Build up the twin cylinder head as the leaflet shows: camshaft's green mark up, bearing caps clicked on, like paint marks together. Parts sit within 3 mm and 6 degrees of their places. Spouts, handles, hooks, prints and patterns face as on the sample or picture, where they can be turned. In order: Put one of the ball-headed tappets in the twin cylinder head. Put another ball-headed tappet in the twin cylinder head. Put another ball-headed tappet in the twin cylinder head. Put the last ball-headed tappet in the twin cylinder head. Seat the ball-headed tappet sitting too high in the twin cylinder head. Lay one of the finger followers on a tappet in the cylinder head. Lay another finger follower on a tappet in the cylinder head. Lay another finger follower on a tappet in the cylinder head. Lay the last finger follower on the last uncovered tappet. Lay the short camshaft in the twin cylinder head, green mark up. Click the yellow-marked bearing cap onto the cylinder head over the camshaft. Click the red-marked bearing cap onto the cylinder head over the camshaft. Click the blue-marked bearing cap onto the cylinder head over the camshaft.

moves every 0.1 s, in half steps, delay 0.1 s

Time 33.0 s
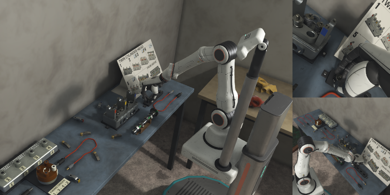C536 R530817683500600500416500554016t522547676i534585678m509583678r486557594l470556584e613686612

Rt500501500i499499500m500499500
Rt500506498i499496499m500498498r500501497l500500499
Rt500510497i499494499m500495497r500500496l501500496
Rt501511496i499494498r500500496l501501496
Rt500509498i499495499r500500496l501501496
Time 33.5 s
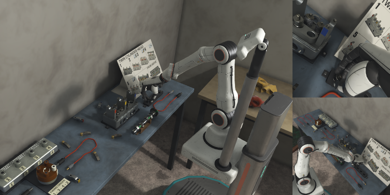C536 R530817683500600500416500554012t522549676i534585678m509581678r486557592l470556582e613686612

Rr500500496l501501497
Rr500501496l500501497
Rt501509497r500501496l500501497
hold
Rm499495498r499501496l500501497
